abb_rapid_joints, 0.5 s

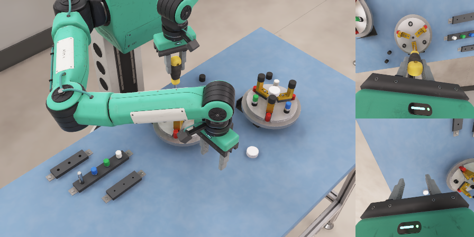R joints 91 35 -77 77 -92 103 -48, 696 -241 223, 0 0 -100, -100 0 0, 56. L joints 137 -2 -111 100 -43 67 63, 410 -124 274, -1 1 -100, -33 -94 -1, 32. Torso joints 624. Base. Camera 1135 -741 1116, -50 43 -75, 66 75 0
T_ROB_R: MoveAbsJ [91.4,35.1,-76.9,77.0,-92.2,103.5,-48.2], vmax, fine, tool0;
T_ROB_R: g_MoveTo 55.6;
T_ROB_L: MoveAbsJ [136.7,-2.2,-111.4,100.4,-43.3,66.7,63.4], vmax, fine, tool0;
T_ROB_L: g_MoveTo 31.7;
Set_torso [624.0];
Set_base [0.0,0.0,0.0];

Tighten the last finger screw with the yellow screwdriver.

T_ROB_R: MoveAbsJ [91.4,35.1,-76.9,76.9,-92.3,103.4,-48.3], vmax, fine, tool0;
T_ROB_L: MoveAbsJ [147.6,-7.0,-121.7,101.1,-28.3,58.9,109.2], vmax, fine, tool0;
T_ROB_L: g_MoveTo 0.1;
Set_base [0.1,-0.2,0.0];
